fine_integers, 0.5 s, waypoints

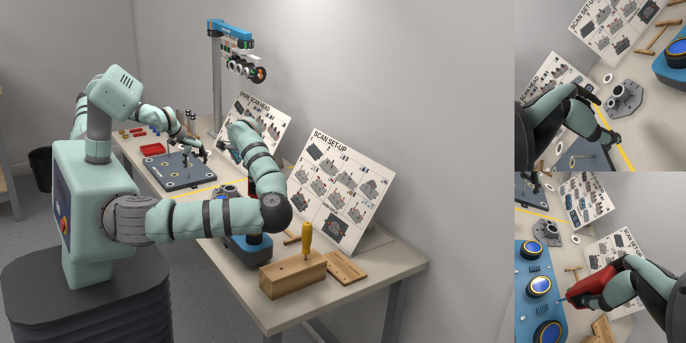R 495 -57 1066, 0 -1 -100, 85 53 0, 36, tips 18 14 105, 16 63 105, 2 62 105. L 442 300 970, 0 1 -100, -100 9 1, 40, tips 13 -3 105, 13 -75 105, 6 -37 62. Base. Camera -151 -1180 1746, 44 77 -46, 87 -49 1
49499,-5657,106622,15189,27459,-110,3585,1765,1374,10471,1599,6268,10502,194,6171,10495,44249,29957,96972,-21232,23151,113,4035,1294,-296,10497,1282,-7516,10546,572,-3667,6238,0,0,0

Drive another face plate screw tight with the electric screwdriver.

49426,-5568,107065,15073,27525,-116,2085,1511,3823,9858,1690,4697,10202,298,5491,10302,44204,30000,96938,-21231,23145,118,3973,1264,-387,10485,1266,-7479,10528,573,-3668,6249,-3,-4,0
